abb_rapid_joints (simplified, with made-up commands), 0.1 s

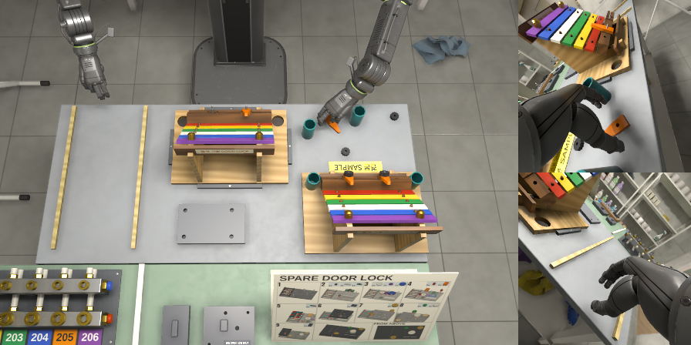R joints -17 72 -2 115 49 -40 22, 449 -373 91, 10 0 -100, 98 20 10, 30, tips 13 18 104, 20 61 105, 5 61 106, -8 34 56, -18 33 50. L joints 41 60 -58 84 98 -48 -51, 512 306 43, 0 0 -100, -55 84 0, 67, tips 13 1 105, 20 -78 105, 5 -80 105, -8 -34 55, -18 -33 50. Torso joints 762. Base. Camera 1126 77 1246, -34 1 -94, 1 100 0
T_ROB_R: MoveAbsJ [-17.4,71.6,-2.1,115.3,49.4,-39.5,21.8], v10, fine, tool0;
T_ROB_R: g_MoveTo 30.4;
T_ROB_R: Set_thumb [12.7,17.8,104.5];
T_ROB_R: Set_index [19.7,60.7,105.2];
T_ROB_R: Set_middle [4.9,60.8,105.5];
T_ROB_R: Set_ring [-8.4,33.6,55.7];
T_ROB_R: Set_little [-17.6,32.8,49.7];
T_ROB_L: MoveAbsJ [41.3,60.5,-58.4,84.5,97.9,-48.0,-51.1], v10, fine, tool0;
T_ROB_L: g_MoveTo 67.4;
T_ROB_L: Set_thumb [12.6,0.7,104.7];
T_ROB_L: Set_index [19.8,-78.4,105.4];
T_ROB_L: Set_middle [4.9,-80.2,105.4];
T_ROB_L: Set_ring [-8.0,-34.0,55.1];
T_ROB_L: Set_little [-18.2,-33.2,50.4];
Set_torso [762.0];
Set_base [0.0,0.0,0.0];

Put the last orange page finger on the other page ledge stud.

T_ROB_R: g_MoveTo 30.3;
T_ROB_R: Set_thumb [12.9,17.9,104.1];
T_ROB_R: Set_index [19.6,59.9,105.2];
T_ROB_R: Set_ring [-8.5,33.3,55.4];
T_ROB_R: Set_little [-18.1,32.8,49.2];
T_ROB_L: MoveAbsJ [40.1,59.1,-58.6,82.4,98.0,-46.9,-52.9], v100, fine, tool0;
T_ROB_L: g_MoveTo 47.0;
T_ROB_L: Set_thumb [12.6,-10.3,104.7];
T_ROB_L: Set_index [19.8,-66.4,105.4];
T_ROB_L: Set_middle [4.9,-68.2,105.4];
T_ROB_L: Set_ring [-8.0,-34.0,54.8];
T_ROB_L: Set_little [-17.4,-32.7,50.3];
Set_base [0.1,0.0,0.0];
